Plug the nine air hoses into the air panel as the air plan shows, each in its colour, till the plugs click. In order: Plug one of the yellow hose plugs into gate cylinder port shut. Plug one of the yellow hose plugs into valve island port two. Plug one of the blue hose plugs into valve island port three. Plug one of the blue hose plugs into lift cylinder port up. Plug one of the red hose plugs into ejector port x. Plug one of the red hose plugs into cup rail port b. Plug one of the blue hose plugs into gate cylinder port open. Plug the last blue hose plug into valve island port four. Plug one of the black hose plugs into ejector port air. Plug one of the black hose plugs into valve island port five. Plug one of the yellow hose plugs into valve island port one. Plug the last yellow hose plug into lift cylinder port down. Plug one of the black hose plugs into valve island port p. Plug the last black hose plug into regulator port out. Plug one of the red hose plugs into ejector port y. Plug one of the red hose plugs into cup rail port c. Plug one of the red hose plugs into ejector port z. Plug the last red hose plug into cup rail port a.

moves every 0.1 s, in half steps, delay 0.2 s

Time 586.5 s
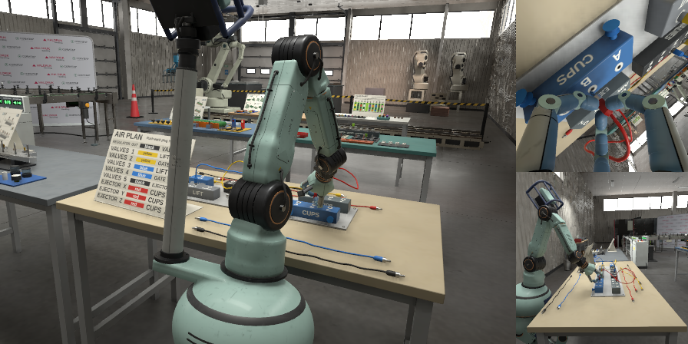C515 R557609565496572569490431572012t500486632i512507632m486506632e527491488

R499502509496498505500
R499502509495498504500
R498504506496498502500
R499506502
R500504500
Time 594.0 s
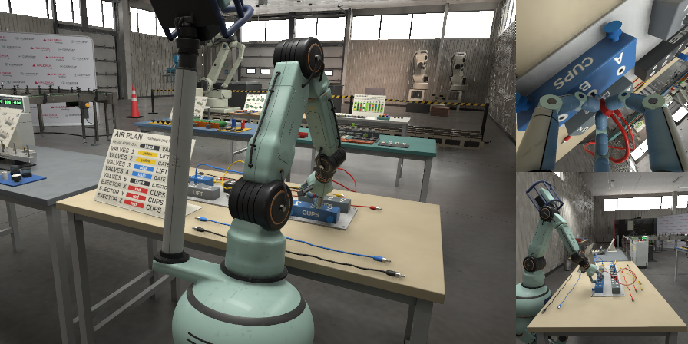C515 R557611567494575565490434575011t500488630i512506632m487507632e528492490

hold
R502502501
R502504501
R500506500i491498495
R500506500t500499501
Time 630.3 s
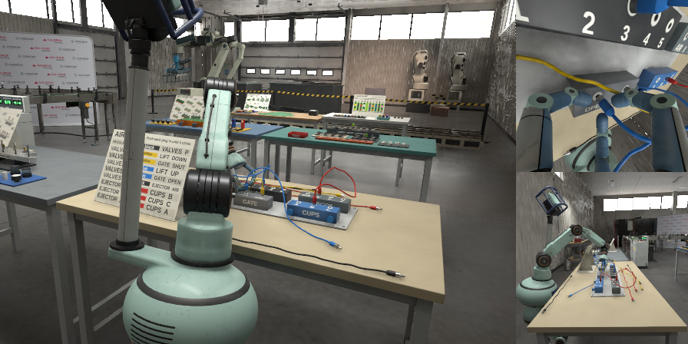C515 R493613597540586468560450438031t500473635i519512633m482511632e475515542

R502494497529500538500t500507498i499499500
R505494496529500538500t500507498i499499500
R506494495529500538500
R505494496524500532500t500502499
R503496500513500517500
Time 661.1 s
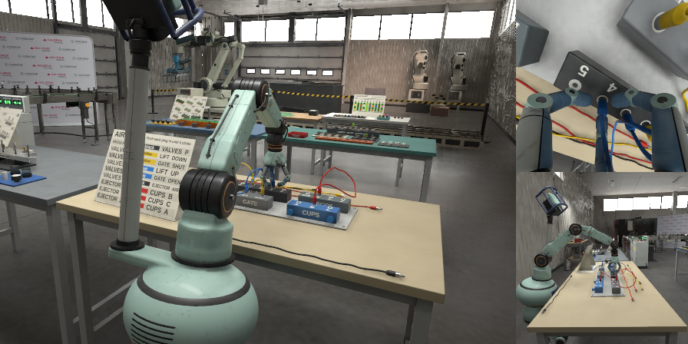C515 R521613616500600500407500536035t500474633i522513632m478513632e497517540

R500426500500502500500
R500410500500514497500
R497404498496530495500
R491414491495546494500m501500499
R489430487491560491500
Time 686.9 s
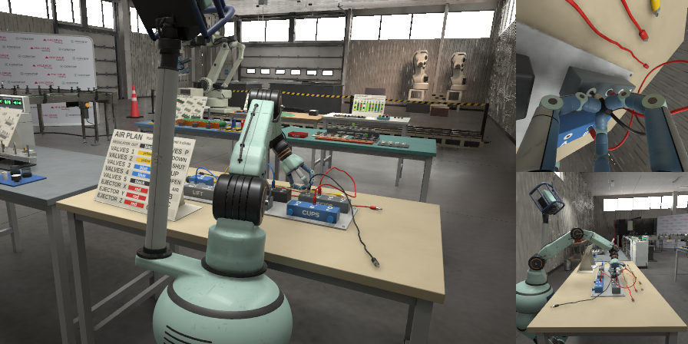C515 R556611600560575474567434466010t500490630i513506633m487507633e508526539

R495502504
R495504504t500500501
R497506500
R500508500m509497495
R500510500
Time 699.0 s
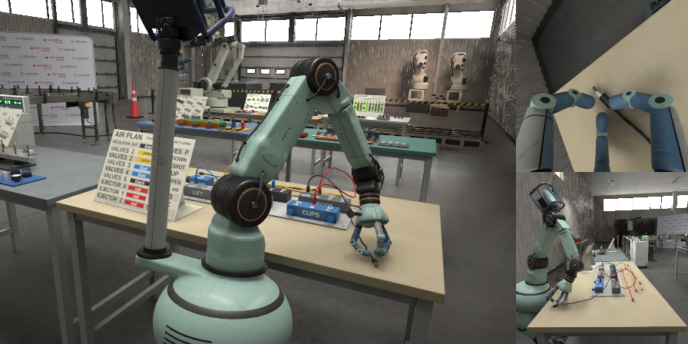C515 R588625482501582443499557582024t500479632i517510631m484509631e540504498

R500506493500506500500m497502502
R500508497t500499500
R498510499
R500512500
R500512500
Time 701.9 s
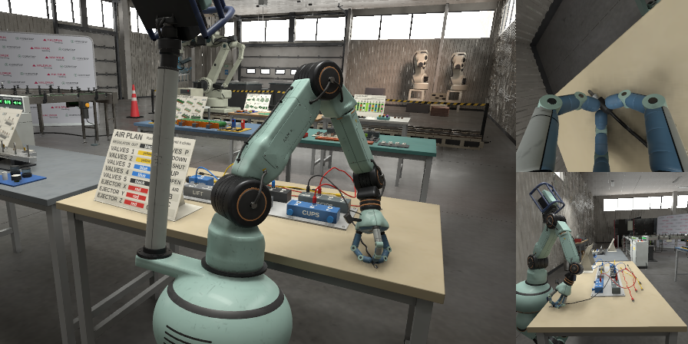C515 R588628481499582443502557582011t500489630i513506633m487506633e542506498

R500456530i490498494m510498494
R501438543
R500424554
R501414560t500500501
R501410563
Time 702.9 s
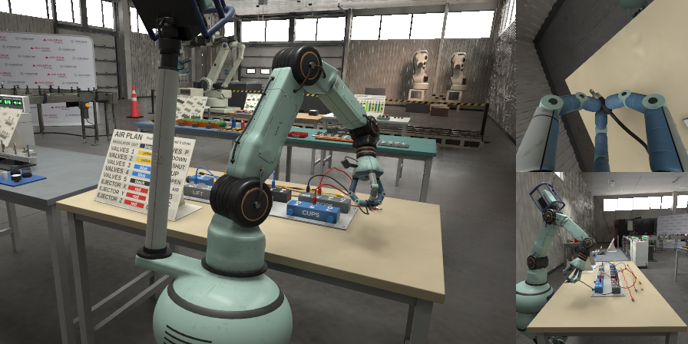C515 R588589509502585447497553585010t500489631i513506633m487506633e525496496

R478430578526472504500i489498493
R468442585530470507500
R458458588530468510500
R451472591531464512500m511499493
R445484593532462513500
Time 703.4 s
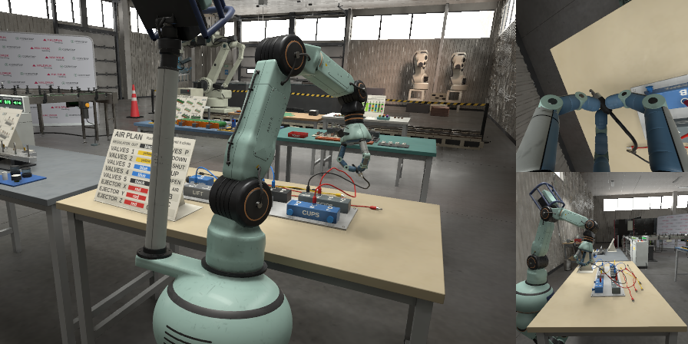C515 R581572531509595471471530591011t500488631i513506633m487506633e515491491

R439496591533462516500
R437500590533462519500
R439502591532462523500
R441502591530462524500
R441502591528462526500t500499501
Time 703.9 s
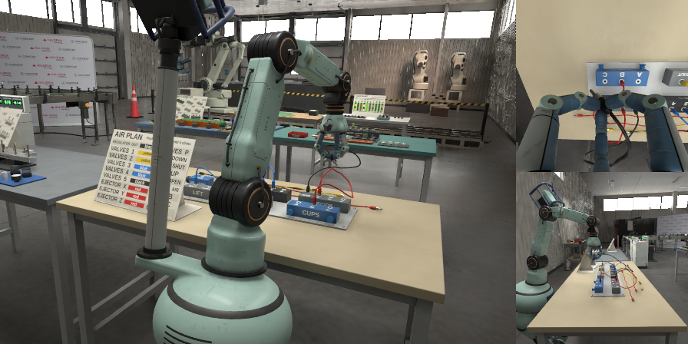C515 R564570557498600502437497578011t500488631i513506633m487506633e512490490

R439504591526460529500
R441504591523462529500
R442504594520464530500
R442508594518466530500
R442516594517466532500
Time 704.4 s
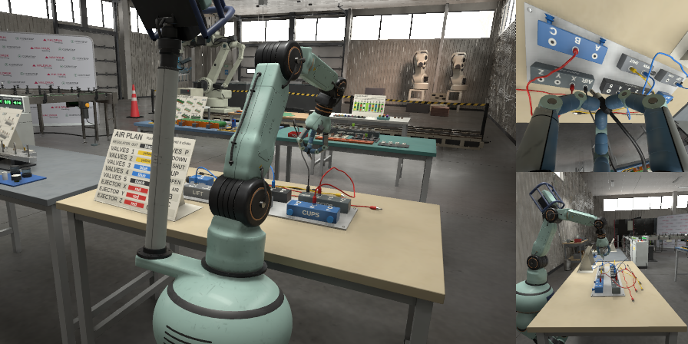C515 R547569583470594517419465548012t500487632i513506633m487506633e518495501

R444530591512468531500
R451552585510470530500
R463574575508474526500
R477594555506480522500
R489604536504486515500
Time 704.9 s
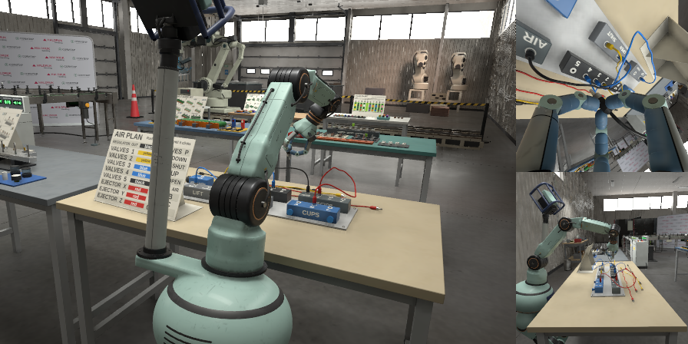C515 R532579606442580513422441519012t500487632i513506633m487506633e527514523

R499598522501494508500
R502582511t500504497i491496494m509496494
R504560505
R503542502
R503522500
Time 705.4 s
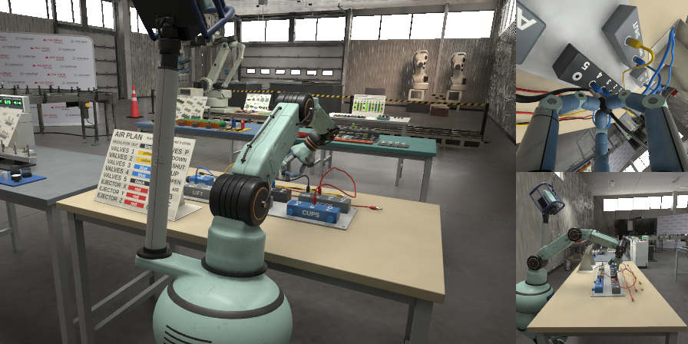C515 R531602612435576510425435513010t500489630i513506633m487506633e532528533

Rt500502500m509497495
hold
hold
hold
hold
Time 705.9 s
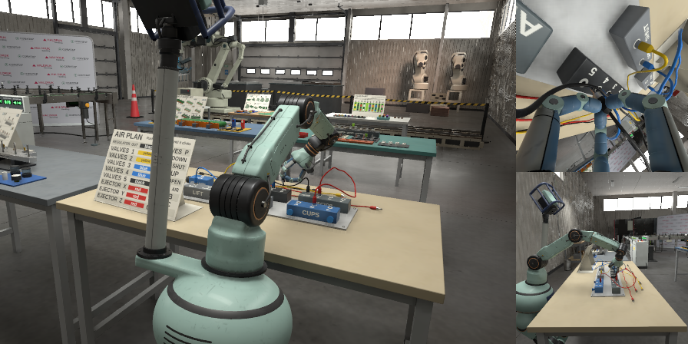C515 R531605612436576510425435513009t500491630i513506633m487505633e532529533

hold
hold
hold
hold
R506504499504500501500
R508508499508500499500
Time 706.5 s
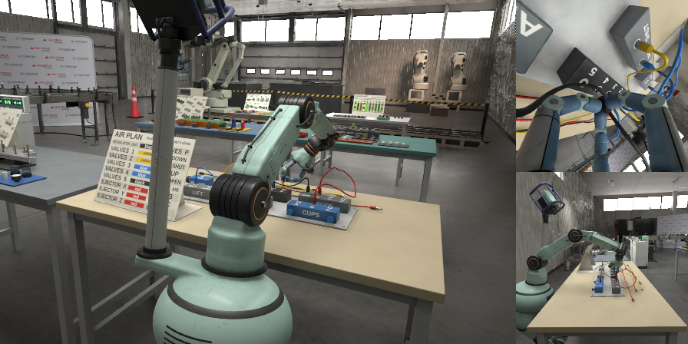C515 R531605612436576510425435513009t500491630i513506633m487505633e532529533

R511510498508500499500
R511510498508500499500
R512510497507500500500
R511508498507500500500
R507506497506500499500
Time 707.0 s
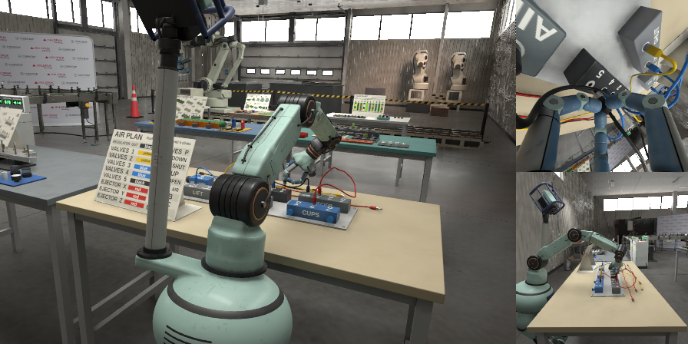C515 R534607612436575516425435508009t500491630i513507633m488504633e533528532

hold
R500500500
hold
hold
hold
hold
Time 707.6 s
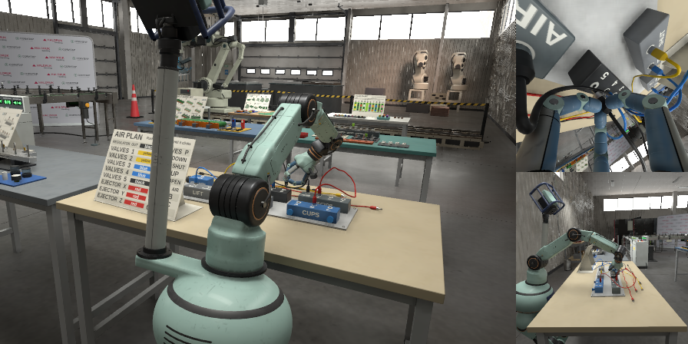C515 R535608611437575518424435506009t500491630i513507633m488504633e533528531

R499502502497500500500
R496504502493500500500
R494504501490498500500
R494504501488496499500
R493504503488496499500
R493506503488498499500
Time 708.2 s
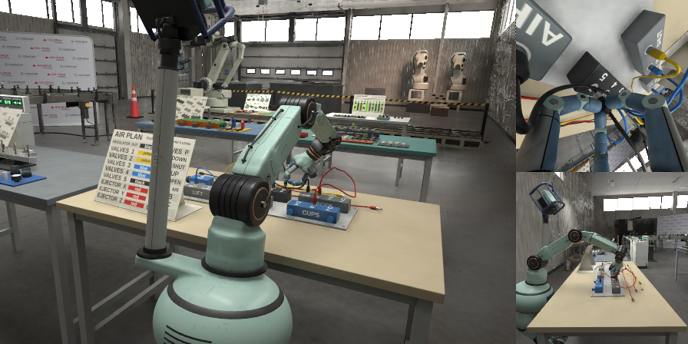C515 R534608612437577512424436510009t500491630i513506633m488504633e533530533

R496504502490498500500
R497504500
R497504500
R500504500
R500506500
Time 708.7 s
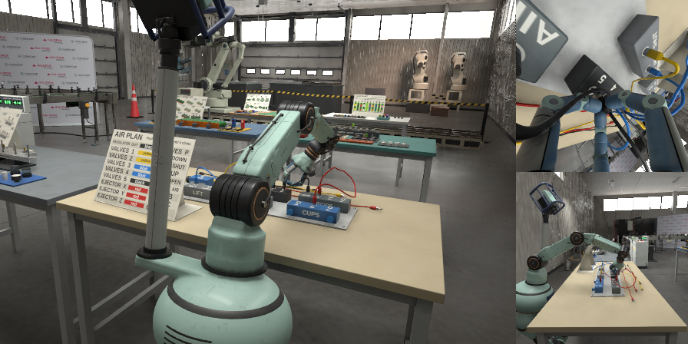C515 R532610612437577505424437513009t500491630i513507633m488504633e533534536

R500500500
Rt500501500i490495494
Rm509498494
hold
hold
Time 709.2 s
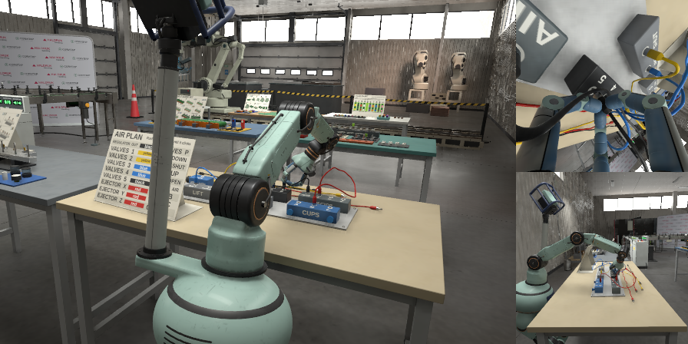C515 R532610612437577505424437513009t500491630i513506633m487504633e533534536

hold
hold
hold
hold
hold
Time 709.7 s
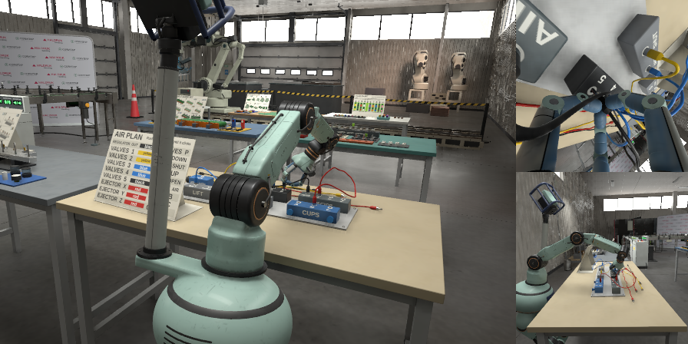C515 R532610612437577505424437513009t500491630i513506633m487504633e533534536

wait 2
R500502500
R500504500
R500506500
Rm510498494
hold
R500504500
hold
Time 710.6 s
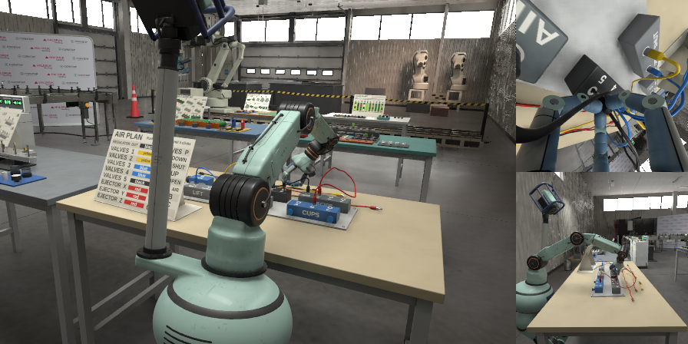C515 R533610612437577506424437513009t500491629i513507633m487505633e533534536

R500502500
R500496500
R500490500
R503490500
R508496499
R513500499
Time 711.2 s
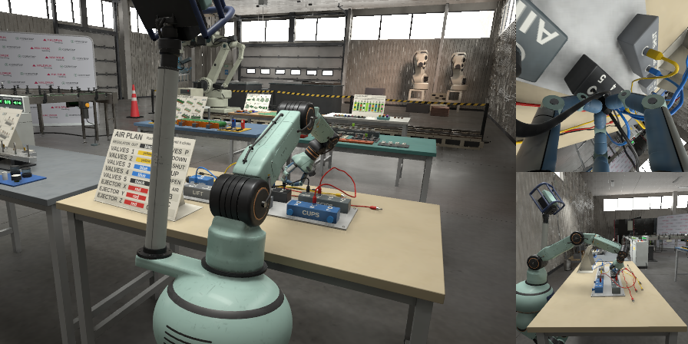C515 R533609612437577505424437513009t500491630i513506633m487504633e533534535

R513500499
hold
hold
hold
R497500500
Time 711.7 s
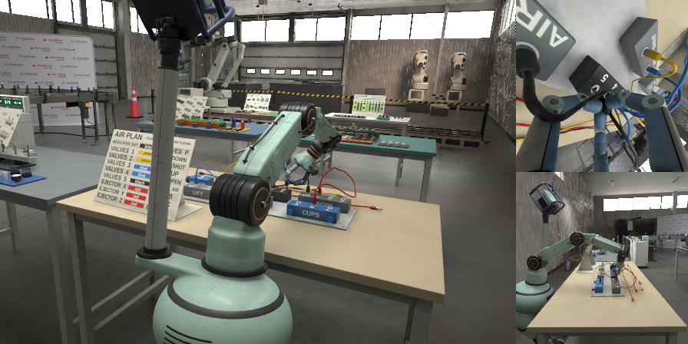C515 R535608612437577505424437513009t500491630i513506633m487504633e534535535

R494500501498502499500
R490500500
R488500499
R491500499
R497502500
R500506500m511499494
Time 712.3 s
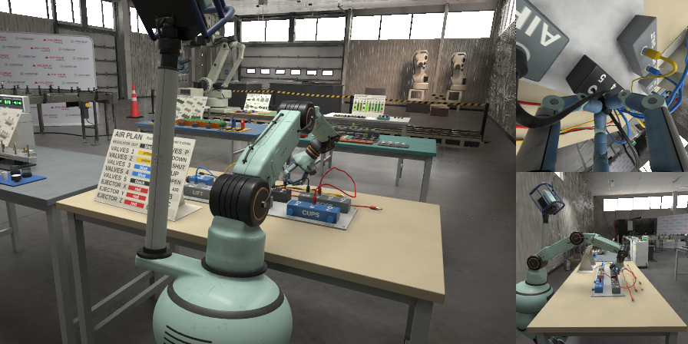C515 R533608612437578505423437514009t500491630i513506633m487504633e533533535

R500506500
R500504500
R500504500t500500501
R500506500
R500500500
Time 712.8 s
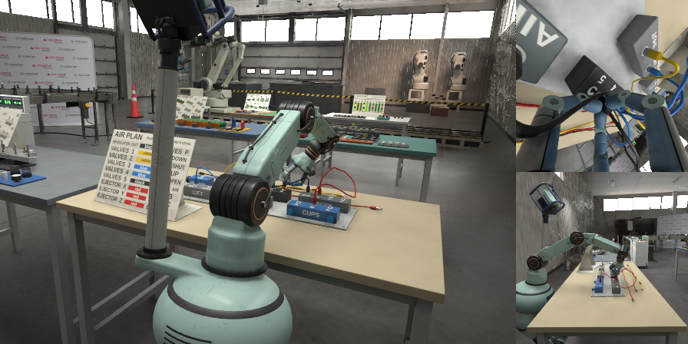C515 R533610612437578505423437514009t500491630i513506633m487504633e533534535

hold
Ri489496493
Rt500501500
hold
hold
hold
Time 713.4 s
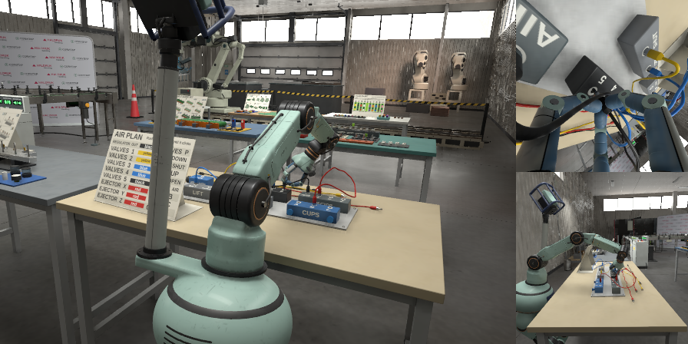C515 R533610612437578505423437514009t500491630i513506634m487505633e533534535

hold
R500502500
R500504500
R500506500
R500510500
R500512500t500500501
R500512500m511498493
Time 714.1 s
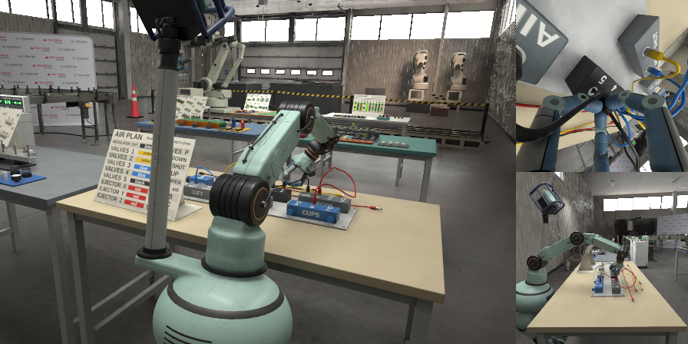C515 R533610612437578506423437514009t500492630i513507633m487505633e533534536

R500514500
R500514500
R498514499
R498512499
Rt500499501
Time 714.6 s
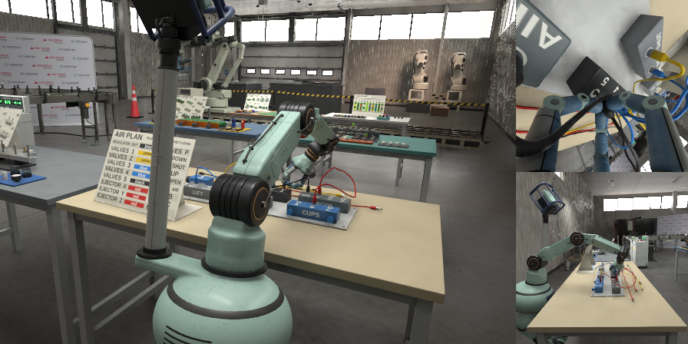C515 R533612612437578506423437514009t500492630i512509633m487506633e533535536

Rt500501500i491493494m510496494
hold
hold
R500498500
R500488500
R500482500
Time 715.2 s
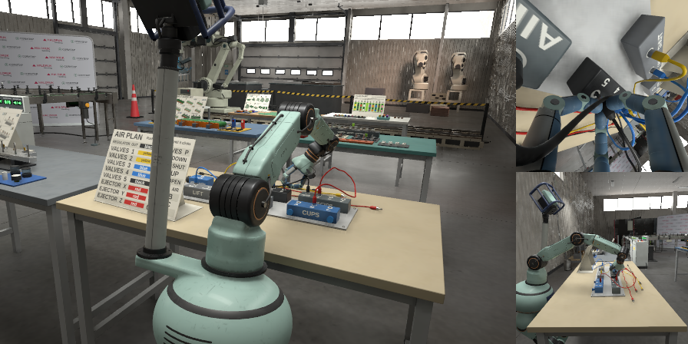C515 R533612612437578505423437514009t500491630i512508633m487505633e533535536

R500482500
R500490500
R500496500
hold
hold
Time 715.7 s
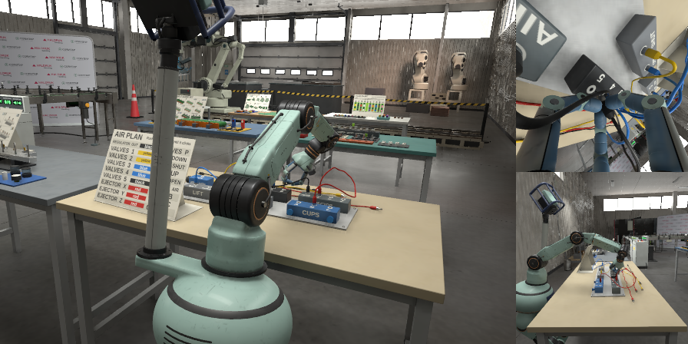C515 R533608612437578505423437514009t500491631i512507634m487505633e533533535

hold
hold
hold
R502502501
hold
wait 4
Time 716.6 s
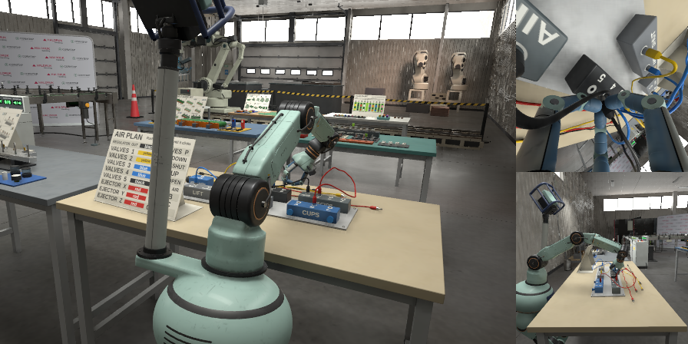C515 R533609612437578505423437514008t500491631i512506634m487504633e533534535

R500502500507502493500
R501504498515504486500
R502506497518504486500
R503506500515502486500
R503504500509500491500
hold
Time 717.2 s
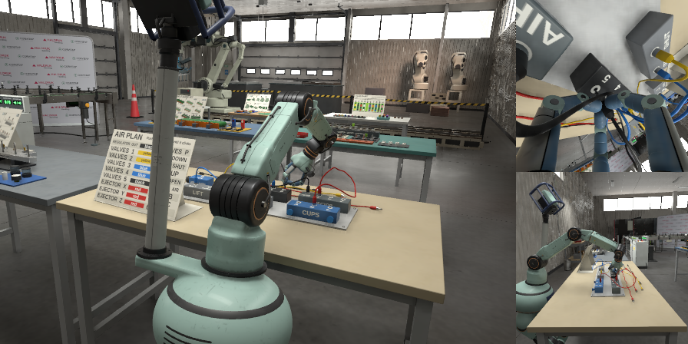C515 R534610612445582516418444509008t500491631i513506634m487504633e530525531

R500500500501500498500
hold
hold
hold
R500500500499500502500
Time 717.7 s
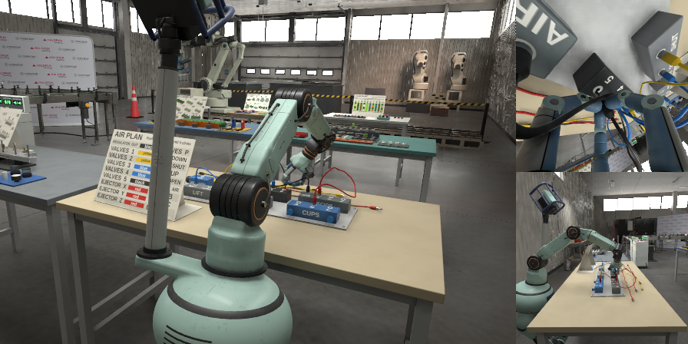C515 R534610612447583517417445508009t500491631i513506634m487504633e530524530

R497502500495498504500
R496504502494496505500
R495504504493496507500
R496504502494496505500
R497506500
hold
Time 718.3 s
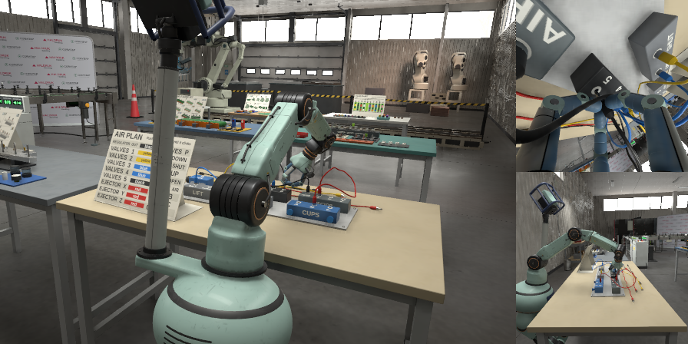C515 R533611612443581512419442508009t500491631i513506634m487504633e531529533

R500504500
R500504500
R500504500
R500506500
R500508500
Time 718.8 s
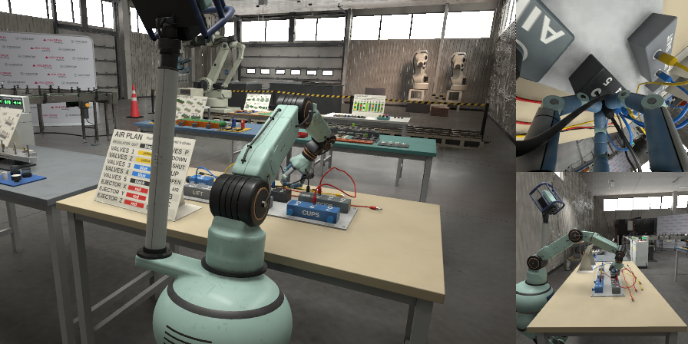C515 R532612612443581511419442508009t500491631i513506634m487504633e531529534

R500500500
hold
R500498500
hold
hold
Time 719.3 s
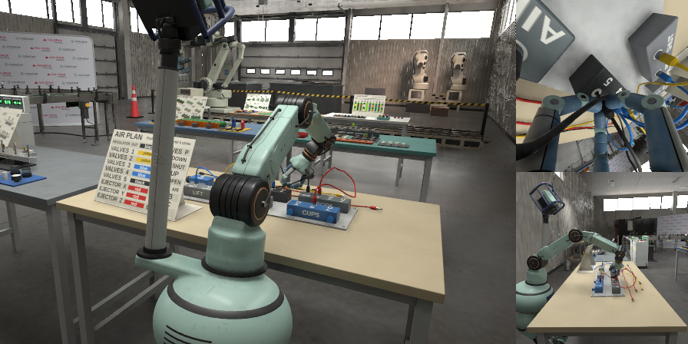C515 R532612612443581511419442508009t500491630i513506634m487504633e531529534

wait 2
R501502498
hold
R501504498
R501508498
R501510498t500502499m511497494
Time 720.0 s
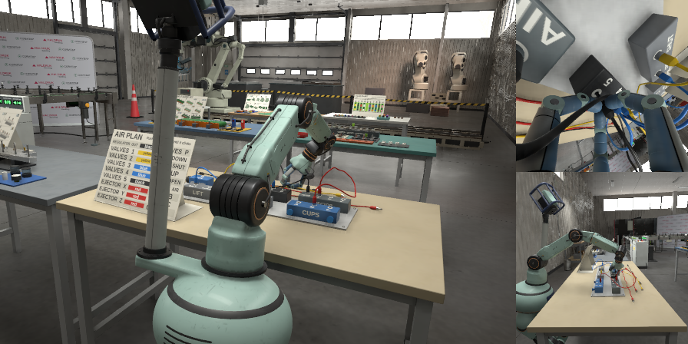C515 R533612612443581511419442508009t500491631i513506634m487504633e531529534

R500510500i490495493
R500510500
R500512500
R500512500
R500512500
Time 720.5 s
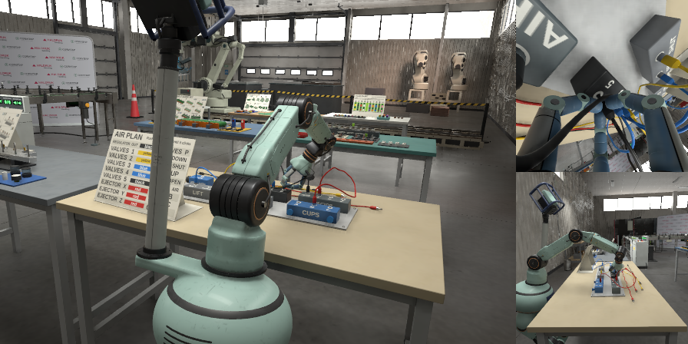C515 R533613612443581511419442508008t500492630i512507634m487504634e531530534

hold
hold
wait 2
Rt500499500i492495494m509498494
R497506500t500494502i498499497m503501497
R500504500t500489503i504502499m497505498
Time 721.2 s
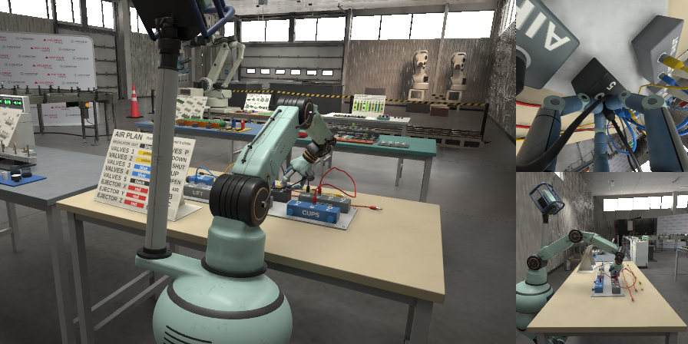C515 R533614612443581511419442508008t500492629i512507633m487504634e531530534

R500502500500500497500t500489503i505503500m496506500
R497498500497500483500i506504500m495506500
R494496501493500468500t500495501
R494492501492500460500i502501500m499501500
R494492501491500459500t500499500
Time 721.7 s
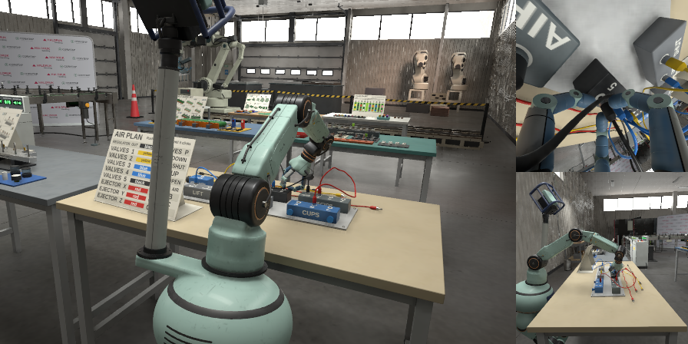C515 R533614612453588509413452509025t500480632i518510632m482510632e528527533

R494492501491500459500i499500500
R493492500493500458500
R493490500493500458500
R493490500492500460500
R496494502495500476500
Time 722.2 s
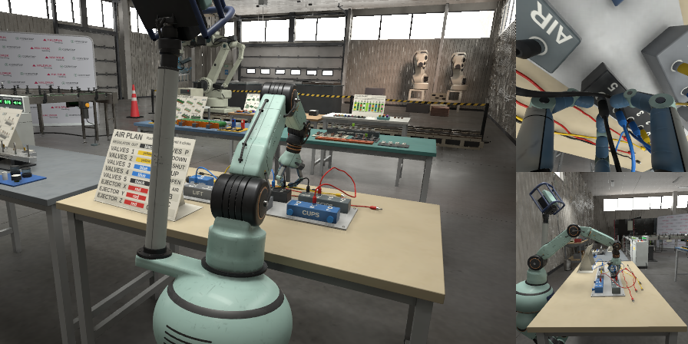C515 R532612611489599502401489511026t500479632i518511632m482511632e516519532

R499498502499500492500
hold
hold
Rt500505500i497497500m504497500
hold
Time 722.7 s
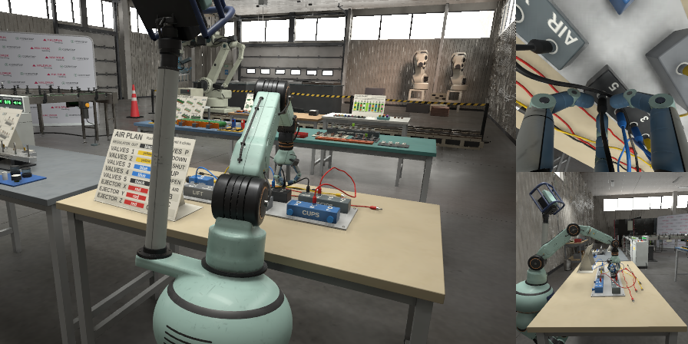C515 R532611612500600500401500512025t500479632i518511632m482511632e513518532

Ri496498500m504497500
Rt500504500i496498500m504498500
Rt500504500i496498500m504498500
Rt500504500i496498500m505498500
Rt500499500i496498500m499500500
